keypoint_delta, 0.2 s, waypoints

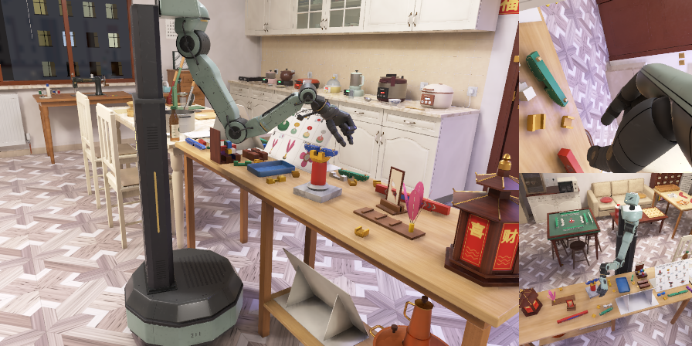R 373 363 1577, 43 79 -43, 70 0 71, 20, tips 20 29 149, 20 83 150, 8 53 89, -13 48 80. Base. Camera 556, 1 31 95, 100 -2 0

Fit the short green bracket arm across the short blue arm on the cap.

R569572546503497500497497493t500500500i500500500m500500500r500500500 B501500500
